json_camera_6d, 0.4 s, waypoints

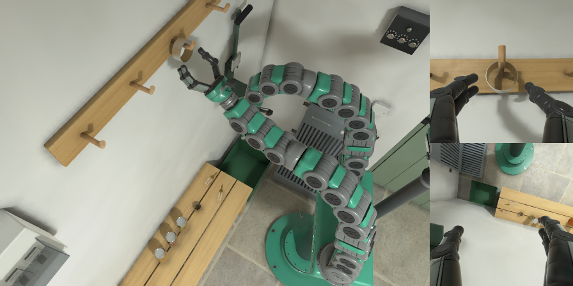R 150 -84 1375, -2 48 88, -23 85 -47, 126, tips 0 -75 146, 12 74 147, -12 74 147. L -65 -245 948, -67 -69 -27, 53 -70 47, 79, tips 0 49 146, 12 -47 147, -12 -48 147. Camera 1864, 2 -48 -88
{"right": {"position": [0.150, -0.084, 1.375], "rotation": [0.973, 0.211, -0.098, -0.232, 0.851, -0.471], "gripper": 0.126, "thumb": [0.000, -0.075, 0.146], "index": [0.012, 0.074, 0.147], "middle": [-0.012, 0.074, 0.147]}, "left": {"position": [-0.065, -0.245, 0.948], "rotation": [0.514, -0.174, -0.840, 0.534, -0.701, 0.473], "gripper": 0.079, "thumb": [0.000, 0.049, 0.146], "index": [0.012, -0.047, 0.147], "middle": [-0.012, -0.048, 0.147]}}

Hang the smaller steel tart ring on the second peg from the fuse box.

{"right": {"position": [0.150, -0.084, 1.375], "rotation": [0.973, 0.212, -0.097, -0.232, 0.851, -0.470], "gripper": 0.126, "thumb": [0.000, -0.075, 0.146], "index": [0.012, 0.074, 0.147], "middle": [-0.012, 0.074, 0.147]}, "left": {"position": [-0.033, -0.190, 0.991], "rotation": [0.428, -0.251, -0.868, 0.534, -0.704, 0.467], "gripper": 0.086, "thumb": [0.000, 0.052, 0.146], "index": [0.012, -0.052, 0.147], "middle": [-0.012, -0.052, 0.147]}}
